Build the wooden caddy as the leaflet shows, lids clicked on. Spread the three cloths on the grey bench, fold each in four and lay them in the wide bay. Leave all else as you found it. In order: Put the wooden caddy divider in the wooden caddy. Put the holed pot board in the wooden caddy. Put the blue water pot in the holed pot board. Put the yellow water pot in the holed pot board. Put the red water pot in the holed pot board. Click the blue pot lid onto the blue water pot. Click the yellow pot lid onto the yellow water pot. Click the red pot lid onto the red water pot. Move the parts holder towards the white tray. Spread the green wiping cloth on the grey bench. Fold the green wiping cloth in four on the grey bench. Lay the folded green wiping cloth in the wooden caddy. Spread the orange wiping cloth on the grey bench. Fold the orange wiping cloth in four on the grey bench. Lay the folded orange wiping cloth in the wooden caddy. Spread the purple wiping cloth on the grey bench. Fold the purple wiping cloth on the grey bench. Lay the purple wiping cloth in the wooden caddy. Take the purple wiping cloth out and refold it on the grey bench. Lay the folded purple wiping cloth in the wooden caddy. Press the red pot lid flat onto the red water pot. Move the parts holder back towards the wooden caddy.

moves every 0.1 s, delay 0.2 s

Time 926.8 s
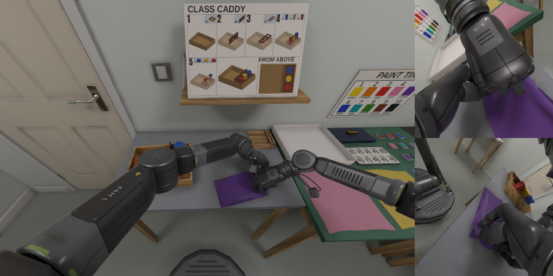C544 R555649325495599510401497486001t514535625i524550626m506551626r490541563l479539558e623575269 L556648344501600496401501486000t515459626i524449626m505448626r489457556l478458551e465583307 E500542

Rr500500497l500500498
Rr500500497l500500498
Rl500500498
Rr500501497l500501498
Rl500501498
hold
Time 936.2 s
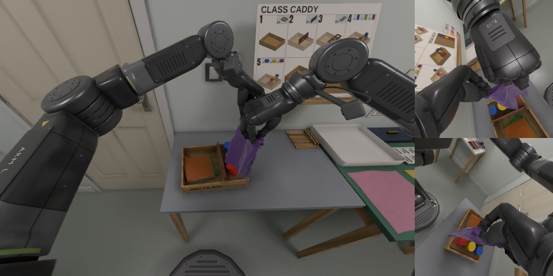C544 R530570324498599514401500490000t513535625i523549625m506551626r490543556l478541551e614549286 L528566346500600496401499489000t514459626i524449626m505448625r489457556l478458551e436539315 E500542

hold
hold
R499499499 L499499499
hold
hold
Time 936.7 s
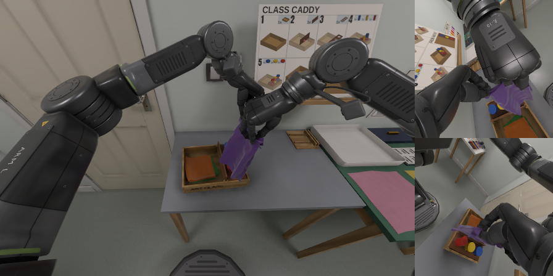C544 R530569324499599514401500490000t513535625i523549625m506551626r490543556l478541551e615549286 L528566346500600496401499489000t514459626i524449626m505448625r489457556l478458551e437539315 E500542

hold
hold
hold
hold
hold
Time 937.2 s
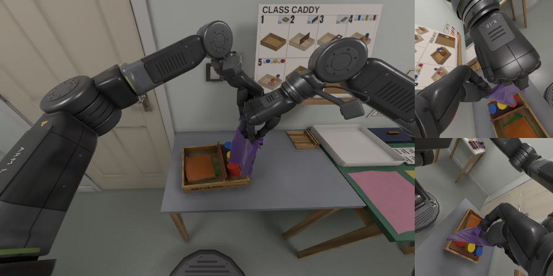C544 R529569324499599514401500490000t513535625i523549625m506551626r490543556l478541551e615549286 L528566346500600496401500489000t514459626i524449626m505448625r489457556l478458551e437539315 E500542

hold
hold
hold
hold
hold
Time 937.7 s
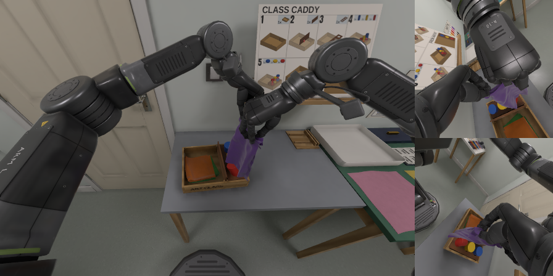C544 R529569324499599514401500490000t513535625i523549625m506551626r490543556l478541551e615549286 L528566346500600496401500489000t514459626i524449626m505448625r489457556l478458551e437539315 E500542

hold
hold
hold
hold
hold
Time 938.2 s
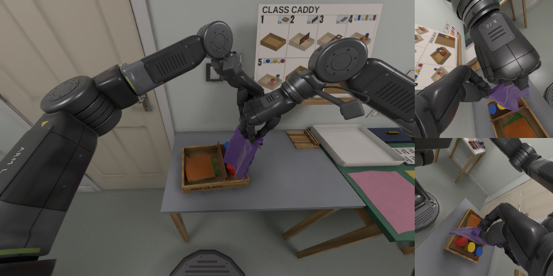C544 R529569324499599514401500490000t513535625i523549625m506551626r490543556l478541551e615549286 L528566346500600496401500489000t514459626i524449626m505448625r489457556l478458551e437539315 E500542

hold
hold
R496499501 L496498501
R493499504 L492498504
R490500506 L489498506
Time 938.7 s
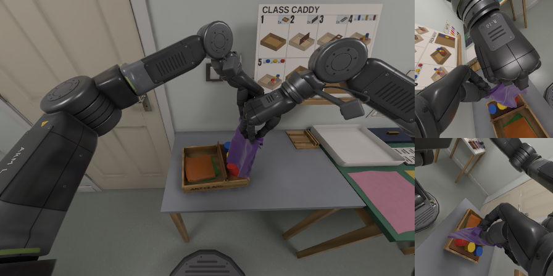C544 R529569324499599514401500490000t513535625i523549625m506551626r490543556l478541551e615549286 L528566346500600496401500489000t514459626i524449626m505448625r489457556l478458551e437539315 E500542

R488500507 L488498507
R488500508 L487498507
R487499508 L487498508
R486500509 L486498508
R485500510 L485498509
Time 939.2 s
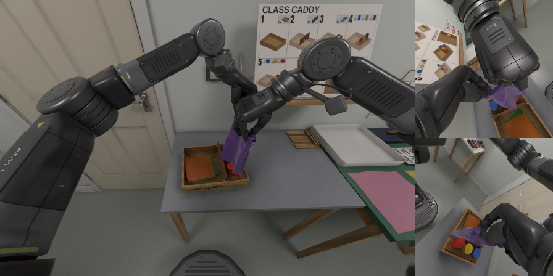C544 R525570328499599514401500490000t513535625i523549625m506551626r490543556l478541551e611549291 L523566349500600496401500489000t514459626i524449626m505448625r489457556l478458551e434540315 E500542

R485500511 L484498510
R484500511 L483498510
R484501511 L483498510
R484502511 L483500510
R484504511 L484503510
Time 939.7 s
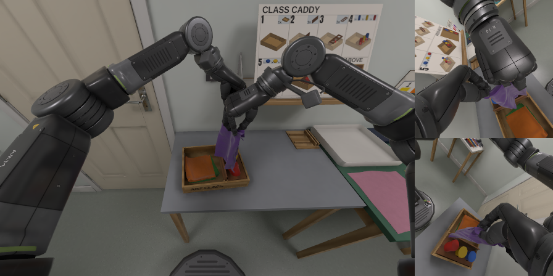C544 R518570334499599514401500490000t513535625i523550625m506551626r490543556l478541551e605548297 L516565355500600496401500489000t514459626i524449626m505448625r489457556l478458551e431541315 E500542

R484506511 L483505511
R483506511e485500510 L483506512
R483506511e486499509 L483506512e495502499
R484506511 L484506510
R486507510 L486506509
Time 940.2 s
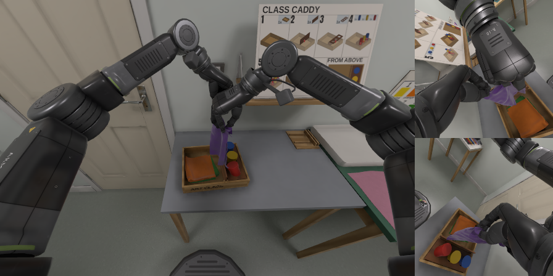C544 R510573340499599513401500490000t513535625i523549625m506551626r490543556l478541551e597549302 L508567361500600496401500489000t514459626i524449626m505448625r489457556l478458551e428543314 E500542

R491511505 L491511505
R496516501 L496516502
R500518499 L499518499
R501517498 L501517499
R500516498 L500516499
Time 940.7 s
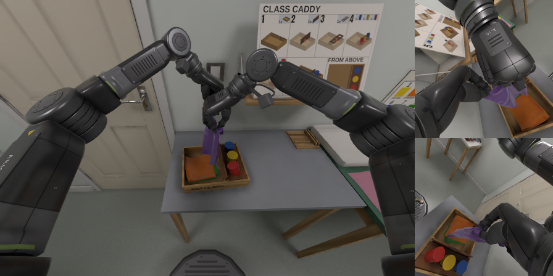C544 R505579344499599514401500490000t513535625i523550625m506551626r490543556l478541551e593550305 L502573365500600496401500489000t514459626i524450626m505448625r489457556l478458551e426546314 E500542

R499515499 L499515499
R500514499 L499514499
R500512499 L500513499
R500512498 L500511498
R500509499 L499508498
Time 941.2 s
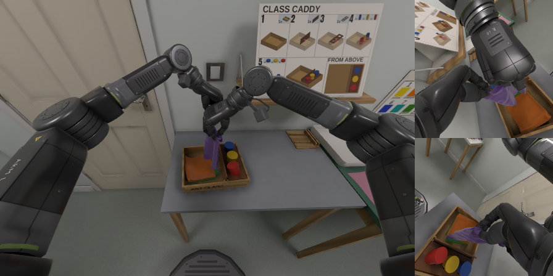C544 R505587344499599514401500490000t513535625i523550625m506551626r490543556l478541551e594555305 L503582365500600496401500489000t514459626i524450626m505448625r489457556l478458551e425551314 E500542

R500505499 L499505499
hold
hold
hold
hold
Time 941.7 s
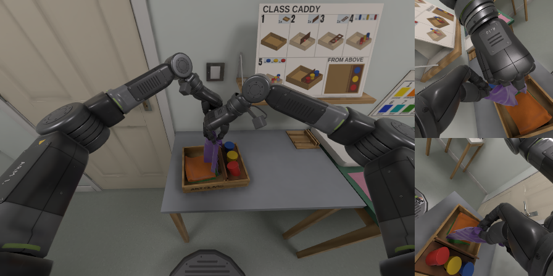C544 R505591344499599514401500490000t513535625i523550625m506551626r490543556l478541551e594558304 L502586365500600496401500489000t514459626i524450626m505448625r489457556l478458551e424553314 E500542

hold
hold
hold
hold
R499500499500500498500 L500499499500500498500e498499499
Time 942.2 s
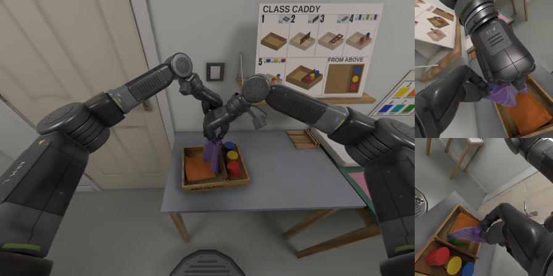C544 R505591344499599514401500490000t513535625i523550625m506551626r490543556l478541551e594558304 L503586365500600496401500489000t514459626i524450626m505448625r489457556l478458551e424553314 E500542

R499500499501500496500 L500500499501500495500
R498501499501500494500 L499501500501500494500
R498501499501500493500 L499502500501500493500
R498502500501500492500e489489506 L499502500501500492500
R499502500501500492500 L500502500501500491500
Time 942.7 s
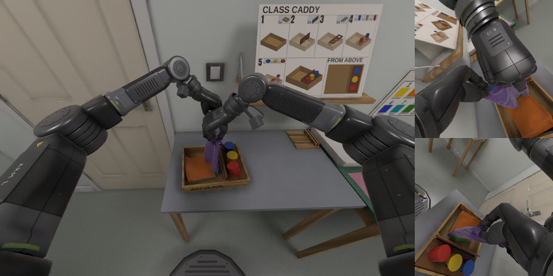C544 R505592345505599515401506490000t513535625i523550625m506551626r490543556l478541551e592556305 L503587365506600497401506489000t514459626i524450626m505448625r489457556l478458551e422555314 E500542

R499502499501499491500 L500502499501501491500
R499502500501500491500 L500502500501500491500
R499502500501500491500 L500502500501500490500
R499502500501500491500 L500502500501500490500
R499502500502500491500 L500503500501500491500
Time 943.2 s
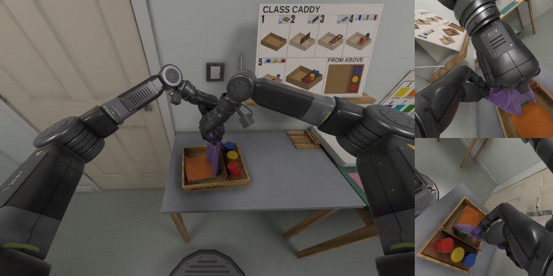C544 R505594345520597516403522490000t513535625i523549625m506550626r490543556l478541551e587552308 L504588366522598499403522490000t514459626i524450626m505448625r489457556l478458551e418561312 E500542

R500502500502500491500 L501502500501500491500
R499501499501500492500 L501502499501500492500
R500501499501500492500 L500502499501500493500
R499501499501500493500 L500502500501500494500
R500501500501500495500 L500501500501500494500
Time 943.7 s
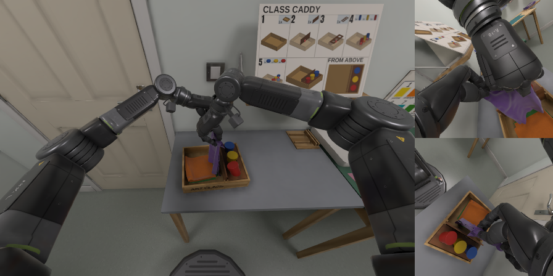C544 R505595346534592518407536490000t513535625i523549625m506550626r490543556l478541551e581548310 L505590367537593500408537490000t514459626i524450626m505448625r489457556l478458551e415569310 E500542

hold
R501499499500500499500
hold
R500499499
hold
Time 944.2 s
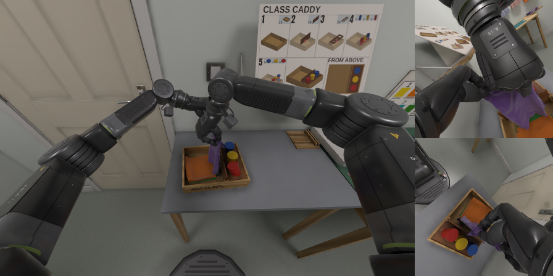C544 R506596346540590518410542490000t513535625i523549625m506550626r490543556l478541551e578547311 L505590367543590501410543490000t514459626i524450626m505448625r489457556l478458551e414573309 E500542

hold
hold
hold
hold
R501499498 L502499498
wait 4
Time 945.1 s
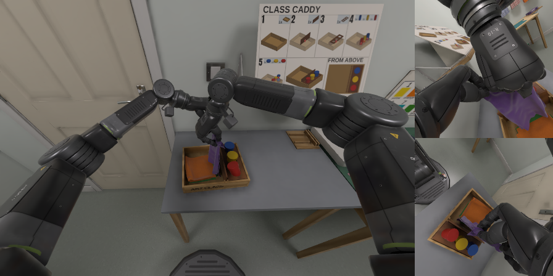C544 R506596346540590518410542490000t513535625i523549625m506550626r490543556l478541551e578547311 L505590367543590501410543491000t514459626i524450626m505448625r489457556l478458551e414573309 E500542

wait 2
R503499500 L503499499
R506500500 L505499500
R508500500 L508499501
R509500501 L509500501
R510500501 L509500501e508496504
R510500501 L509500501
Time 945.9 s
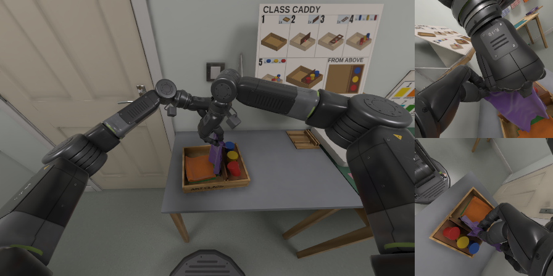C544 R508596346540590518410542490000t513535625i523549625m506550626r490543556l478541551e579547311 L507590367543590501410543491000t514459626i524450626m505448625r489457556l478458551e416573310 E500542

R508500501 L507499501
R506500500 L506500500
R504499500
R501499499
R499501499 L499501499
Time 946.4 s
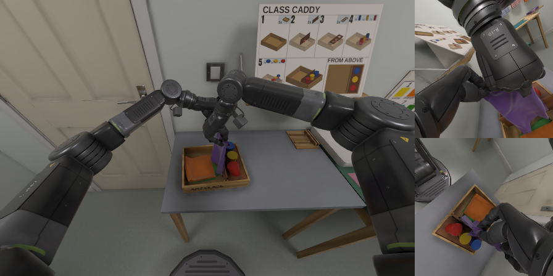C544 R512597347540590518410542490000t513535625i523549625m506550626r490543556l478541551e582548310 L511591368543590501410543490000t514459626i524450626m505448625r489457556l478458551e419572311 E500542

R497504499 L498503498
R497505499 L497505498
R496505498 L496505498
R494505498 L494505498
R492504498e494499502 L493504498
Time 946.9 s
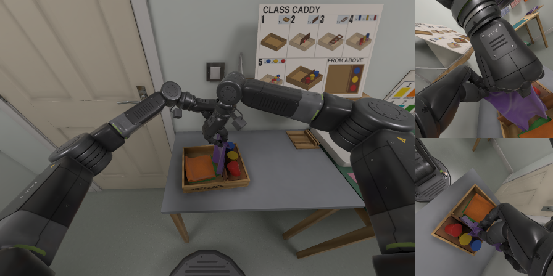C544 R511599347540590518410542490000t513535625i523549625m506550626r490543556l478541551e582549310 L510593368543590501410543491000t514459626i524450626m505448625r489457556l478458551e418573311 E500542

R492504498 L491504498
R492504498 L491504498
R492505497 L491505497
R492505497 L491505497
R491505497 L490505498
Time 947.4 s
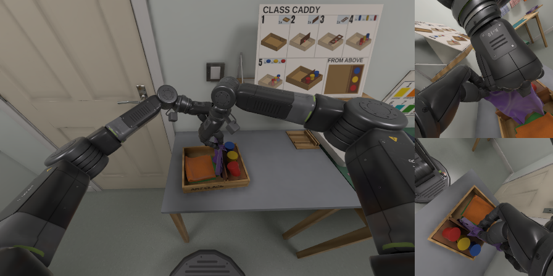C544 R507602347540590518410542490000t513535625i523549625m506550626r490543556l478541551e580549311 L506596368543590501410543491000t514459626i524450626m505448625r489457556l478458551e416575309 E500542

R491505498 L490505498
R491505498 L490505497
R491506498 L489506497
R491507497 L489506497
R491507497 L490507498
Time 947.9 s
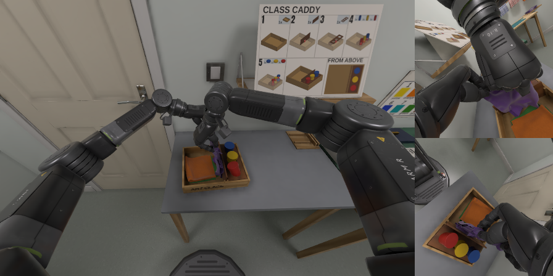C544 R503604346540590518410542490000t513535625i523549625m506550626r490543556l478541551e576551312 L502599367543590501410543491000t514459626i524450626m505448625r489457556l478458551e412577307 E500542

R490508497 L490507498
R490508498 L490508498
R490508498 L490508497
R490508497 L490508497e493501496
R491508497 L489507497
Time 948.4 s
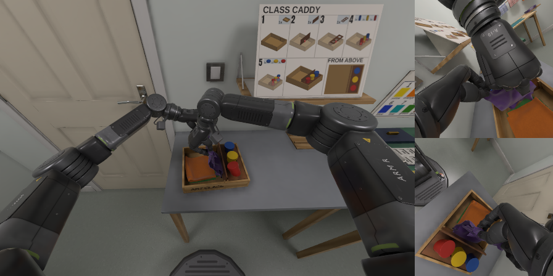C544 R498609345540590518410542490000t513535625i523549625m506550626r490543556l478541551e572553313 L496603366543590501410543490000t514459626i524450626m505448625r489457556l478458551e409580305 E500542

R491508498 L489507498
R490508497 L490508497
R491508497 L490509498499500501500
R491508498500500501500 L491508498
R491508498 L491507498500500501500
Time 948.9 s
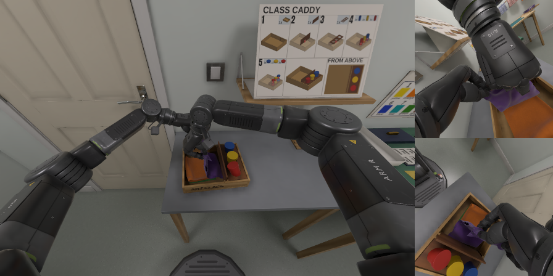C544 R492614345540590518410542490000t513535625i523549625m506550626r490543556l478541551e567556314 L490608365543590501410543490000t514459626i524450626m505448625r489457556l478458551e405581302 E500542

R491508498500500502500 L492508498
R491508497 L492508497500500502500
R492508498 L491508498
R492507498500500501500e492502501 L492506498
R493507498 L492507498500500501500
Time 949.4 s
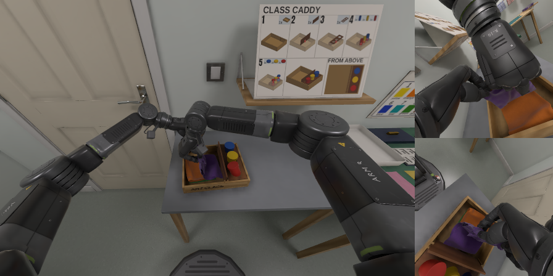C544 R488618344539590518409541490000t513535625i523549625m506550626r490543556l478541551e563559315 L486613365541591501409541490000t514459626i524450626m505448625r489457556l478458551e403583300 E500542

R493506497500500501500 L493506498
R493506498 L493506498500500501500
R494506498500500502500 L494506498500500501500
R494506498 L493506498
R494505498 L494505498500500501500
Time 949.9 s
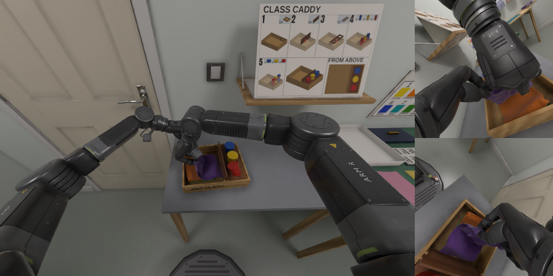C544 R483623343537591518409539490000t513535625i523549625m506550626r490543556l478541551e560560315 L481617364539592500409539490000t514459626i524450626m505448625r489457556l478458551e401584298 E500542

R494505498 L495504498500500501500
R495505498 L495504498
R496504498500500501500 L496504499500500501500
R497503498 L497503499
R498501499 L499501499
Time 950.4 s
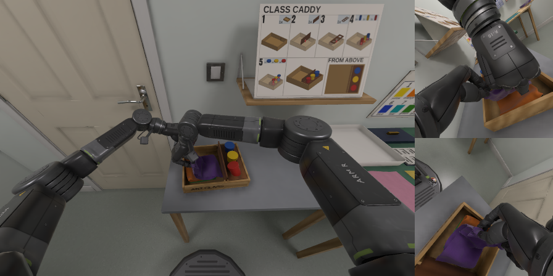C544 R480626343536591518408538490000t513535625i523549625m506550626r490543556l478541551e557563315 L477620364538592500408538490000t514459626i524450626m505448625r489457556l478458551e400585297 E500542

R500500499
L500499499
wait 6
R502498499
hold
hold
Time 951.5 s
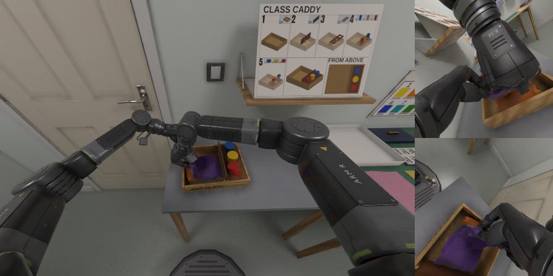C544 R479627343536592518408538490000t513535625i523549625m506550626r490543556l478541551e556564315 L476621364538593500408538490000t514459626i524450626m505448625r489457556l478458551e399585297 E500542

hold
R499499499 L499498498
R498499499 L497498498
R496498498 L495498498
R496497498 L494498498
R496497498 L494498498
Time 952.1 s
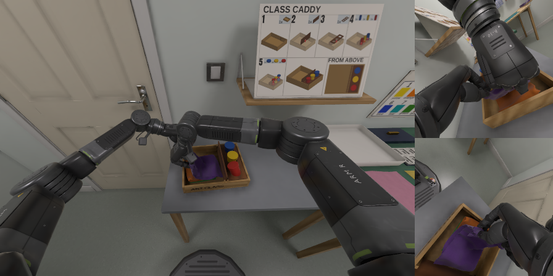C544 R478627343536592518408538490000t513535625i523549625m506550626r490543556l478541551e556563315 L476621363538593500408538490000t514459626i524450626m505448625r489457556l478458551e399585296 E500542

R495498499 L493498498
R494498498 L493498498e496496499
R495497498501500501500 L493498498
R496497498 L493497498
R496498499 L494498498
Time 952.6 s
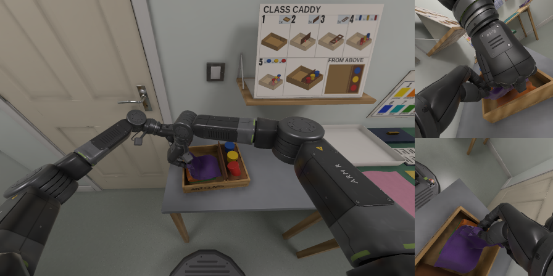C544 R476626343536592518408538490000t513535625i523549625m506550626r490543556l478541551e553563315 L472620363538593500408538490000t514459626i524450626m505448625r489457556l478458551e397585295 E500542

R496498499 L495498499
R497498498 L496498499
hold
hold
hold
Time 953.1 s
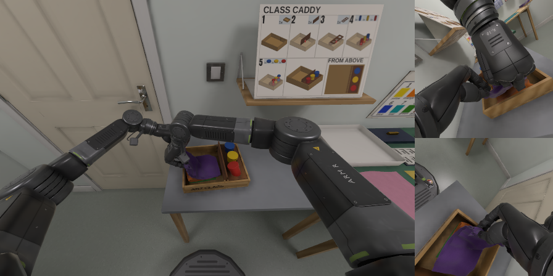C544 R473626342535592518408537490000t513535625i523549625m506550626r490543556l478541551e551563315 L469620363538593500408538490000t514459626i524450626m505448625r489457556l478458551e395584294 E500542

L500499499
R501498499 L499499499
R500498499 L498499499
R499497499 L497499498
L496500498
R500497499500501500500 L495500499
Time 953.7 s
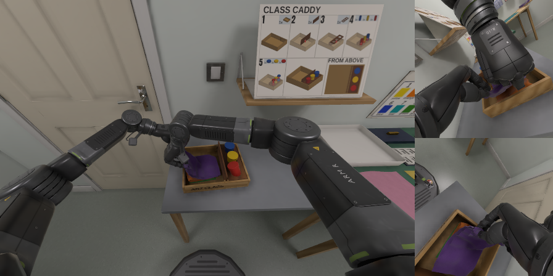C544 R473625342535592518408537490000t513535625i523549625m506550626r490543556l478541551e551563315 L468620363538593500408538490000t514459626i524450626m505448625r489457556l478458551e395584294 E500542

R500497499 L495500499
R499497499 L496499499501500501500
R499497498 L496499499
L496499499
R500498498 L497500499
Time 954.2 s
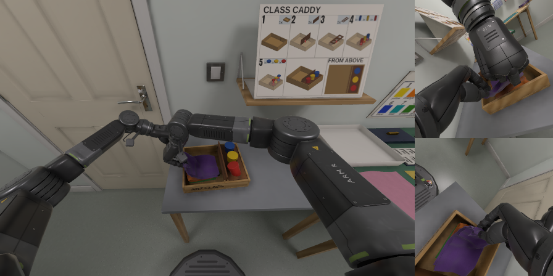C544 R472624342535592518408537491000t513535625i523549625m506550626r490543556l478541551e550563315 L465621362538593500408538490000t514459626i524450626m505448625r489457556l478458551e393584293 E500542

hold
hold
hold
R504499499 L503498500
R506499499 L506497500
R507499499 L509497500
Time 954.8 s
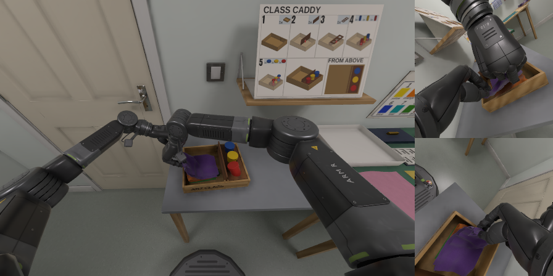C544 R471624342535592518408537491000t513535625i523549625m506551626r490543556l478541551e550562315 L464621362537593501408537490000t514459626i524449626m505448625r489457556l478458551e393584292 E500542

R507500498499500499500 L510498500
R508500499 L511498500
R508500499 L511497500
R509499499 L512497500
R509500499 L513497500
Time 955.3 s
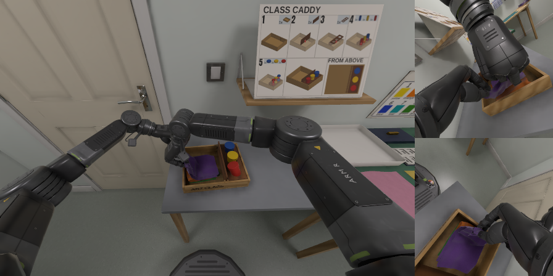C544 R474624342536592517408538490000t513535625i523549625m506551626r490543556l478541551e552563315 L468621362537593501408537490000t514459626i524449626m505448625r489457556l478458551e394585294 E500542

R510500499e508498500 L514497501
R510500499500499500500e507497500 L514497501
R510500499 L514499500499500499500
R510502499 L514500499
R511503499500500499500 L515502499500500499500
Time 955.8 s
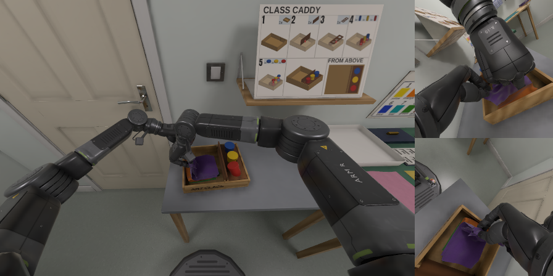C544 R478625342536592517408538490000t513535625i523549625m506551626r490543556l478541551e556562315 L474620363537593501408537490000t514459626i524450626m505448625r489457556l478458551e398585296 E500542

R512503500 L515503500e507501505
R512503499500500499500 L516504500501500499500e507501505
R511504499500500499500 L515503500
R511504500 L515504500500500499500
R512504500500501499500 L514504500500500499500
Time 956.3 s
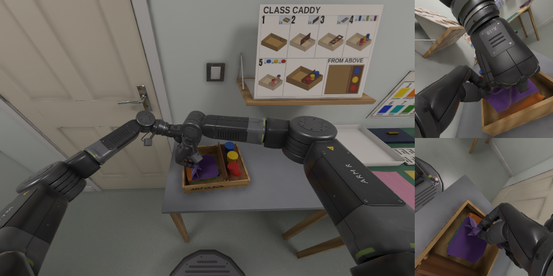C544 R484626342537591517409539489000t513535625i523549625m506550626r490543556l478541551e560563315 L481621363539592500408539490000t514459626i524450626m505448625r489457556l478458551e401586298 E500542

R512503500500500499500 L515504500
R511504499501500498500 L514504499501500499500
R510505499 L513506499
R508506499500500499500 L511508500500500499500
R508506500 L511509500500500499500
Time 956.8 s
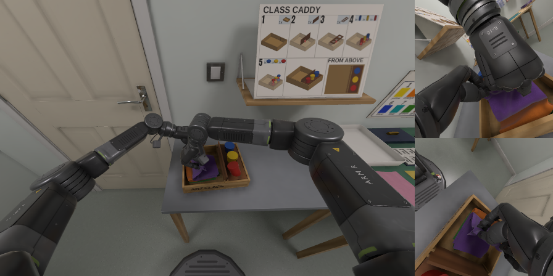C544 R489629343539590518409541490000t513535625i523549625m506550626r490543556l478541551e564564314 L488624364540592501409540491000t514459626i524450626m505448625r489457556l478458551e405588299 E500542

R508506500500500499500 L511509499
R508506499 L510508499501500499500
R507506499 L510507499
R506505499500500499500 L509506500500500499500
R506504500 L508506500500500499500
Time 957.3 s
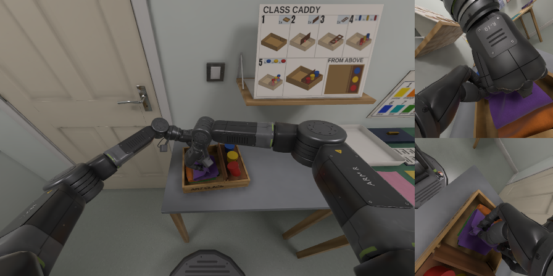C544 R493633343541590518410543490000t513535625i523549625m506550626r490543556l478541551e566565313 L494629364542591501410542491000t514459626i524450626m505448625r489457556l478458551e410591300 E500542

R506504500 L508506499
R506504500501500499500 L507506499
R505503499 L506505499
R504503499 L505504499500500499500
L504502499
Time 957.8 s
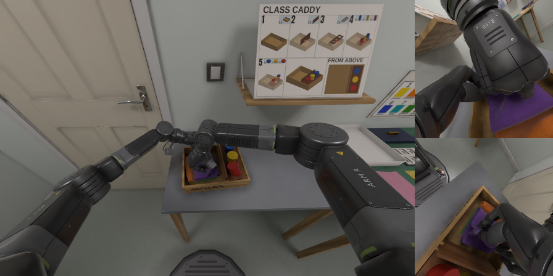C544 R496636343542589518411544490000t513535625i523549625m506550626r490543556l478541551e568567313 L498633364543590501410543491000t514459626i524450626m505448625r489457556l478458551e413593300 E500542

hold
hold
hold
hold
hold
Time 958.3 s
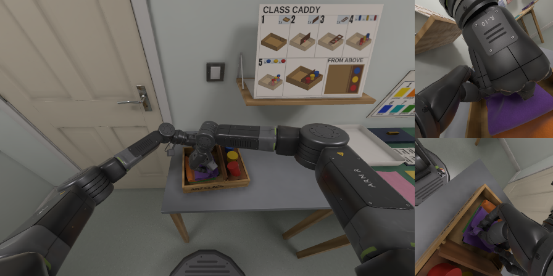C544 R497637343542589518411544490000t513535625i523549625m506550626r490543556l478541551e569567313 L499634364544590501411544491000t514459626i524450626m505448625r489457556l478458551e415594300 E500542

R502499499t503517494i499493497 L501500500t502484494i498508497m500506497
R503500500t502508497i500501500m500501498r500499502l500500501 L502500500t501493497i499501500m501499499r500501502l500501501
R504500500t502494499i501515501m500515500r500498506l501498506 L503500500500499500500t501508499i500488501m501488500r500501503l501502506
R503500500500500501500t501485500i500523500m500519500r501497507l501498507 L503501500t501516499i500482500m501482500r500502506
Rt501483500i500519500m500520500r500499507 Lt500518500i500483500m500484501
Ri499512499m500511500l500500503 Lt500511500i500489499m500492500l500500502
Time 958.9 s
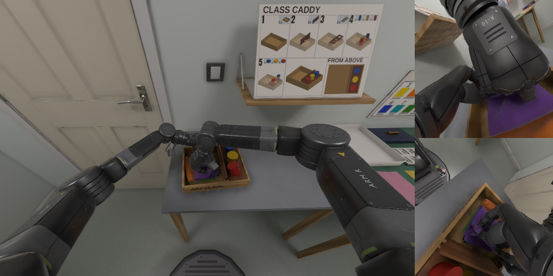C544 R498637343542589518411544490011t515533624i524558626m506559625r490541560l479540555e569567313 L500635365544590501411544490004t515462625i524444626m506441625r490458558l478460555e415595300 E500542

Rt500496500r500500502 Li500496499r500500502l500500502
Rm500501500r500500501 Lr500500502
Lr500500502
Lr500500502l501500501
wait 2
Lr500501501
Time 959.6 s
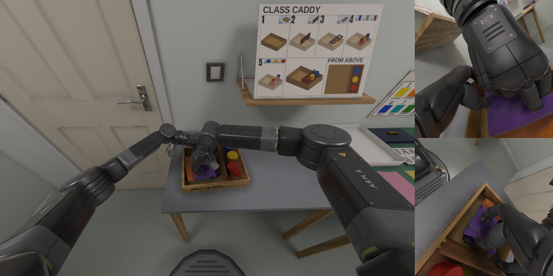C544 R498637344541589518411544490041t515519625i524575625m506574625r490540566l479539559e570567313 L500635365544590501411544490032t515477625i524430625m506430625r490459565l479460559e416595300 E500542

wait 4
R501492499e500493501 L499492500
R501485499 L497485500
R500480499 L496479501
R500478499 L495478500e492488504
R501476499500501500500 L494476501
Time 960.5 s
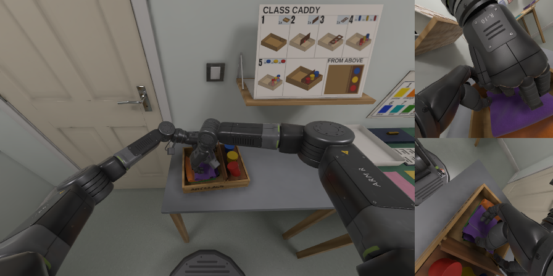C544 R498634344541589518411544490041t515519625i524575625m506574625r490540566l479539559e570565313 L499632365544590501411544490032t515477625i524430625m506430625r490460566l479460559e415594301 E500542

R502476499 L491476500501499501500
R505481498499503502500 L486477499501497501500
R508484498498504504500 L480479497501495502500
R510486498498506506500 L476480496500494502500
R510486498499506506500 L475480496500494502500
